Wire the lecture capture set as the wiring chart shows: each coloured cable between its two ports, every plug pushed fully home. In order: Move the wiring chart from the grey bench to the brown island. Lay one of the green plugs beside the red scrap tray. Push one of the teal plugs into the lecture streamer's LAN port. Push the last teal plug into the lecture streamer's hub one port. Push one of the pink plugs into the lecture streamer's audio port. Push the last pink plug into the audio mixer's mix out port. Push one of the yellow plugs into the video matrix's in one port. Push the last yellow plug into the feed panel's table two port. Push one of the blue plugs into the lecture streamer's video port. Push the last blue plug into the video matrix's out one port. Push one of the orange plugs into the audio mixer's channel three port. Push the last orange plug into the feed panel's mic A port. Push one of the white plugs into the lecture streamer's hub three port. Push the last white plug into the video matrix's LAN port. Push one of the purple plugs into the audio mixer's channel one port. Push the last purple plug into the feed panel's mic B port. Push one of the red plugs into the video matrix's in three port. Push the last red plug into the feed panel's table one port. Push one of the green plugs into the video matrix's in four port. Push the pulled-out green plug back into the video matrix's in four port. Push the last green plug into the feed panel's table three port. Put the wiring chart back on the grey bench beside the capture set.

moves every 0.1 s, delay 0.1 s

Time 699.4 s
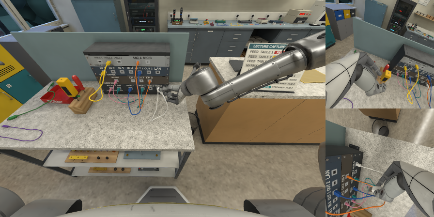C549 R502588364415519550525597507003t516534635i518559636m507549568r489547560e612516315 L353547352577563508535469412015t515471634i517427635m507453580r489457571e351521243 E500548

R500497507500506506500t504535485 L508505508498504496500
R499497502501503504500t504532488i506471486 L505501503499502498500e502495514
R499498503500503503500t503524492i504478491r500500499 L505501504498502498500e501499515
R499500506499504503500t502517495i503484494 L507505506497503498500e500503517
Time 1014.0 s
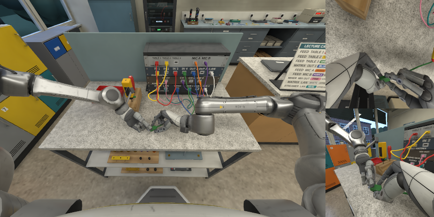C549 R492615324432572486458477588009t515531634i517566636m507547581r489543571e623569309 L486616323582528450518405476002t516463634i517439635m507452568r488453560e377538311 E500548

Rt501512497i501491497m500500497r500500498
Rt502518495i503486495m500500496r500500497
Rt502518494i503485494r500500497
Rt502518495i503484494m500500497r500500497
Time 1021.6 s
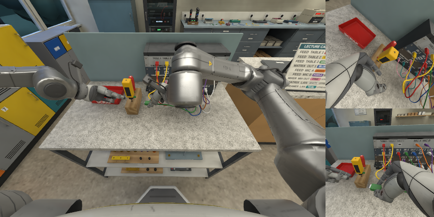C549 R491579336446583512532508594005t516535634i517564635m507548568r489547560e590551331 L454586350590543510536440428016t515472634i516426635m507454580r489456571e357517274 E500548

R516470513492523499500t503531487e495444500 Le501501503
R518471512495523499500t503531487e498445496
R520472512498524499500t503531487e499446493
R522473512501524499500t503531487e499448490
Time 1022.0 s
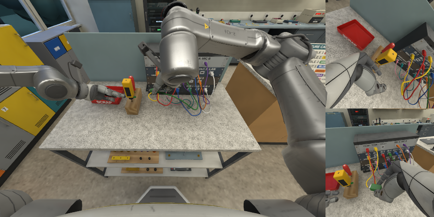C549 R497569341451585520558515580005t516535634i517564635m507548568r489547560e589534331 L454586350590542511536441428016t515472634i516426635m507454580r489456571e357517274 E500548

R523476513504524499500t503531487e498451488
R523480515505524498500t503531487e496454487
R523484519504524498500t503531487e494459487
R522490523504524498500t503531487e491466488
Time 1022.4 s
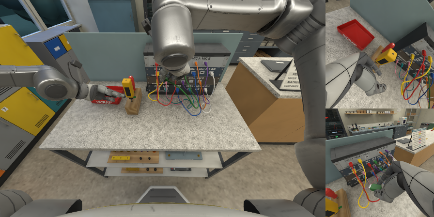C548 R508559349464584541584510553005t516535634i517564635m507548568r489547560e587509324 L454586350590542511536441428016t515472634i516426635m507454580r489456571e357517274 E500548

R520496526504524497500t503531487e486471491
R518500528504524497500t503531487e480476493
R515502529503524497500t503531487e475479496
R513504530503524496500t503531487e470483498
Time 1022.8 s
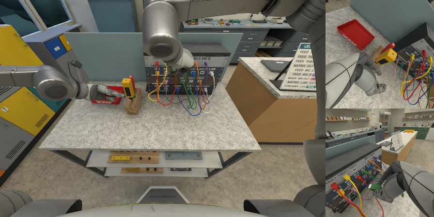C548 R515558360481582554596505526005t516535634i517564635m507548568r489547560e582500322 L454586350590542511536441428016t515472634i516426635m507454580r489456571e357517274 E500548

R511506533503520496500t503531487e469487499
R510509536502515497500t503531487e473492499
R510511539501509499500t503531487e480499502
R509514539501504500500t503531487
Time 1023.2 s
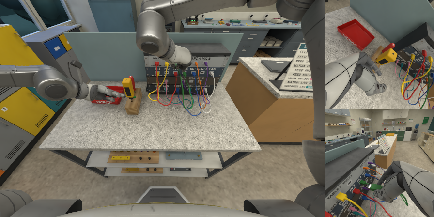C549 R521562375500581559600501500005t516535634i517564635m507548568r489547560e571494321 L454586350590542511536441428016t515472634i516426635m507454580r489456571e358517274 E500548

R507516536t503531487
R505517530t503531487
R503515524t503531487
R502513519t503531487
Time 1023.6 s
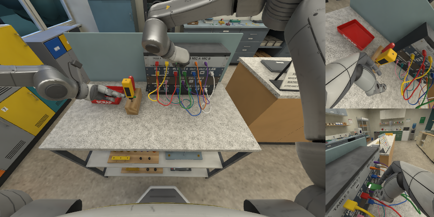C549 R523568389501581559600501497005t516535634i517564635m507548568r489547560e567499323 L454586350590542511537441428016t515472634i516426635m507454580r489456571e357517274 E500548

R501511515t503531487
R501510512t503531487
R502507508t503531487
Rt503531487
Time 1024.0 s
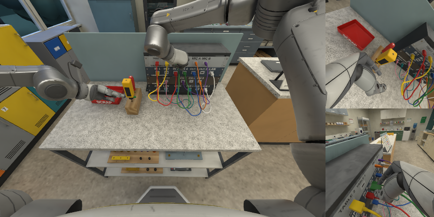C549 R524573396501581559600500498005t516535634i517564635m507548568r489547560e566504326 L454586350590542511536441428016t515472634i516426635m507454580r489456571e357517274 E500548

Rt503531487
Rt503531487
Rt503531487
Rt503531487
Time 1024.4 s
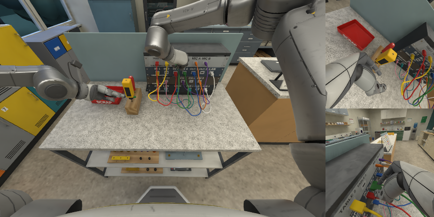C549 R524573396501581559600501498005t516535634i517564635m507548568r489547560e566504326 L454586350590542511536441428016t515472634i516426635m507454580r489456571e357517274 E500548

Rt503531487
R501499499t503531487
Rt503531487
Rt503531487
Rt503531487
Rt503531487
Rt503531487
Rt503531487
R501499499t503531487
R500499501502500500500t503531487
R499498502503501500500t503531487
R499498503504501499500t503531487
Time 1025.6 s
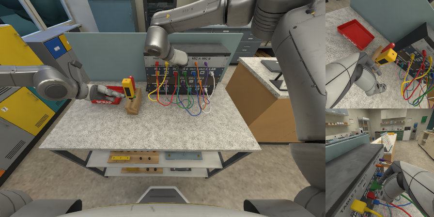C549 R523573397501580560600501498005t516535634i517564635m507548568r489547560e565505327 L454586350590542511536441428016t515472634i516426635m507454580r489456571e357517274 E500548

R500498503505501499500t503531487
R501499503505501500500t503531487
R501499503504501500500t503531487
R501499502502501500500t502531487
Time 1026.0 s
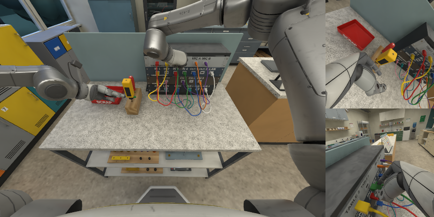C549 R523573399502576565600500496005t516535634i517564635m507548568r489547560e564505327 L454586350590542511536441428016t515472634i516426635m507454580r489456571e358517274 E500548

Rt502531487
Rt502531487
Rt502531487
Rt502531487
Rt502531487
R502499498t502531487
R503499498t502531487
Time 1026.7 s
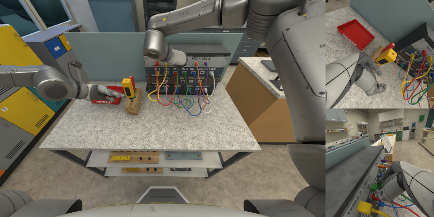C549 R523573400503575566600500496005t516535634i517564635m507548568r489547560e563505327 L454586350590542511536441428016t515472634i516426635m507454580r489456571e357517274 E500548

Rt502531487
Rt502531487
R501500499t502531487
Rt502531487
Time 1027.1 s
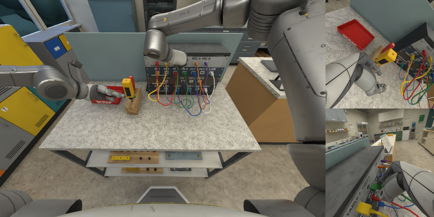C549 R523573400503575566600500496005t516535634i517564635m507548568r489547560e563505327 L454586350590542511536441428016t515472634i516426635m507454580r489456571e357517274 E500548

Rt502531487
Rt502531487
Rt502531487
Rt502531487
Rt502531487
Rt502531487
Rt502531487
Rt502531487
R501499499t502531487
R501499501t502531487
R501499502t502531487
R501499503t502531487
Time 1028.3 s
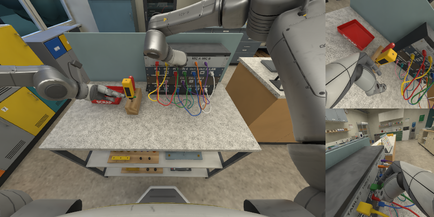C549 R523573401503575566600500496005t516535634i517564635m507548568r489547560e563505327 L454586350590542511536441428016t515472634i516426635m507454580r489456571e357517274 E500548

R502499502t502531487
R502499501t502531487
Rt502531487
Rt502531487
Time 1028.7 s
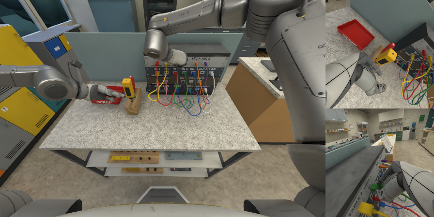C548 R523573401503575566600500496005t516535634i517564635m507548568r489547560e563506327 L454586350590542511536441428016t515472634i516426635m507454580r489456571e358517274 E500548

Rt502531487
Rt502531487
Rt502531487
Rt502531487
R501499501t502531487
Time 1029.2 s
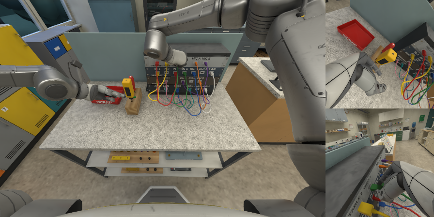C548 R523573401503575566600500496005t516535634i517564635m507548568r489547560e563506327 L454586350590542511536441428016t515472634i516426635m507454580r489456571e358517274 E500548

R501499503t502531487
R502499504t502531487
R502500505t502531487
R503501506t502531487
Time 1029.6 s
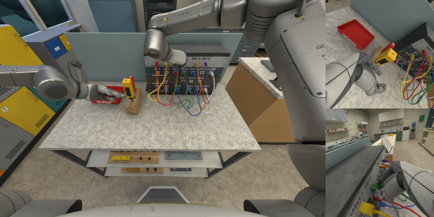C548 R523573402503575566600500496005t516535634i517564635m507548568r489547560e562506328 L454586350590542511536441428016t515472634i516426635m507454580r489456571e357517275 E500548

R502500507t502531487
R502499507t502531487
R502501507t502531487
Rt502531487
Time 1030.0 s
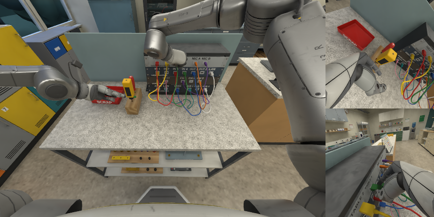C548 R523573403503576565600500496005t516535634i517564635m507548568r489547560e562507329 L454586351590542511536441428016t515472634i516426635m507454580r489456571e358518275 E500548

R502500506t502531487
Rt502531487
R502499503t502531487
R503501503t502531487
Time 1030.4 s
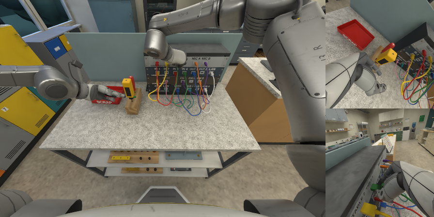C548 R523573404503575566600500496005t516535634i517564635m507548568r489547560e562507328 L454586351590542511536441428016t515472634i516426635m507454580r489456571e358518275 E500548

Rt502531487
R502500503t502531487
Rt502531487
Rt502531487
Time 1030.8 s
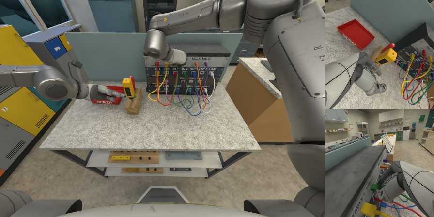C548 R523573404503575566600500496005t516535634i517564635m507548568r489547560e562507328 L454586351590542511536441428016t515472634i516426635m507454580r489456571e358518275 E500548

Rt502531487
Rt502531487
Rt502531487
Rt502531487
Rt501518494i503482493
R502499500t500502500i500498500
R502499499t500499500i500501500
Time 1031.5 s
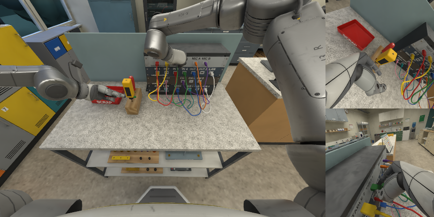C548 R523573404503575566600500496005t516535634i517564635m507548568r489547560e562507328 L454586351590542511536441428016t515472634i516426635m507454580r489456571e358518275 E500548

hold
Rt500500499i500501499
Ri500501500
R501494494t500497500i500504500
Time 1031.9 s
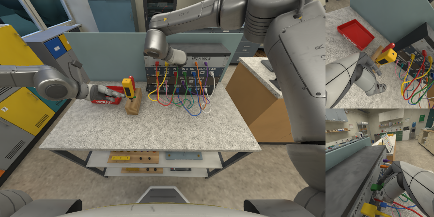C549 R523573403503575566600500496009t516532634i517566635m507548568r489547560e562506327 L454586350590542511536441428016t515472634i516426635m507454580r489456571e358517274 E500548

R501485487t499494500i499507500m500499505r500498505
R502474478m500499504
R504466469t499497500m499499508r500499506
R510462464501496502500r500499506
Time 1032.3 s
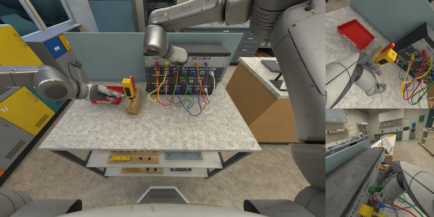C549 R524566397503575566600500496017t515527634i516573635m507547572r489545565e566499324 L454586350590542511536441428016t515472634i516426635m507454580r489456571e357517274 E500548

R519462462502488505500t500501500m500501504r500499505
R532468463502482507500m500500502r500499504
R543476465502480508500m500500502
R550487468501480508500m500500502
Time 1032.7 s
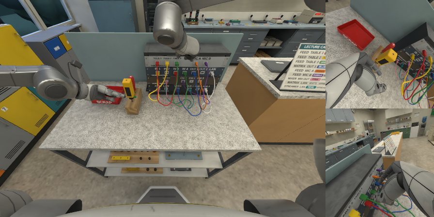C549 R530553384489573568599505511018t515527634i516574635m507547577r489544570e584490315 L454586350590542511536441428016t515472634i516426635m507454580r489456571e358517274 E500548

R553496471500479508500m500500502e587509449
R556503475500479508500m500500502e586521442
R557507478500479508500e582531435
R559510482499480509500e573538430
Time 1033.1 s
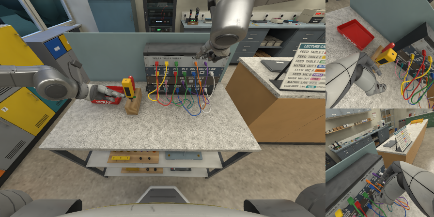C548 R552550371458568560589517543017t515527634i516574635m507546579r489544571e627496286 L454586350590542511536441428016t515472634i516426635m507454580r489456571e357518274 E500548

R559513486498480509500e560541429
R558516491498479509500e545539434
R557520496498479508500
R554524502498480508500
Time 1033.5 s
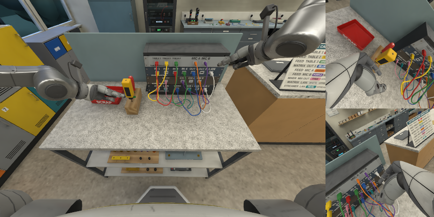C548 R571556366438564545573527563017t515527634i516574635m507546580r489544571e643508265 L454586350590542511536441428016t515472634i516426635m507454580r489456571e357518275 E500548

R549528507497481508500
R546532512497482508500
R543536515497482507500
R540538517497483507500
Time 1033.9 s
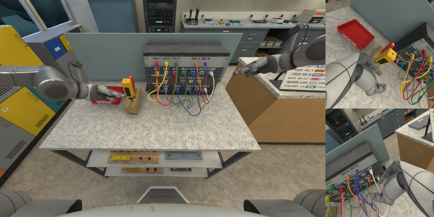C548 R593569367420557519547538580017t515527634i516574635m507546580r489544571e650520256 L454586351590543511537441428016t515472634i516426635m507454580r489456571e357518275 E500548

R533536516497485507500
R526532515498487506500
R519526512498489504500
R513520509498492502500
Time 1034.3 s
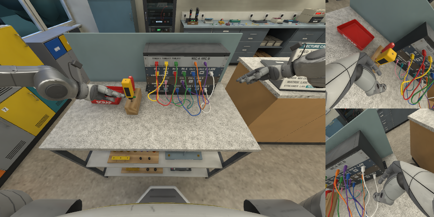C548 R606583373413550499525545586017t515527634i516574635m507546580r489544571e649529267 L454586350590543511537441428016t515472634i516426635m507454580r489456571e357518274 E500548

R506510504499496501500
R501502500
hold
hold
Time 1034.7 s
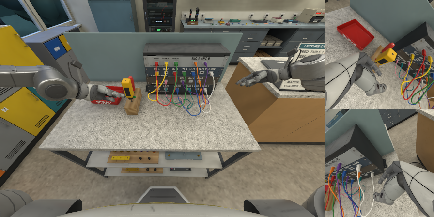C549 R609587374413549493519547586017t515527634i516574635m507546580r489544571e649531270 L454586350590543511537441428016t515472634i516426635m507454580r489456571e357517274 E500548

hold
hold
R498500500
R498500500
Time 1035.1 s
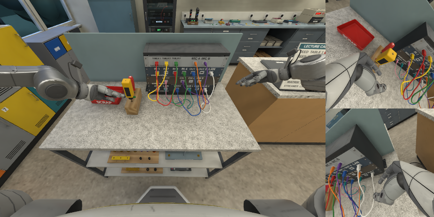C548 R609587374413549493519546586017t515527634i516574635m507546580r489544571e649531270 L454586350590543511537441428016t515472634i516426635m507454580r489456571e357518274 E500548

hold
hold
R501485494 L491485496501500501500
R502470486501501498500 L480471493502499502500
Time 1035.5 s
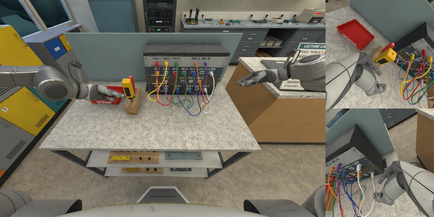C548 R608587375413549493519546586017t515527634i516574635m507546580r489544571e649531270 L454586350590543511537441428016t515472634i516426635m507454580r489456571e357518274 E500548

R505459472506506494500 L466463488506498507500
R507457460510512490500 L455463483509498511500
R509458452512515487500 L448465481510497514500
R510461449512516485500 L444468481510496515500
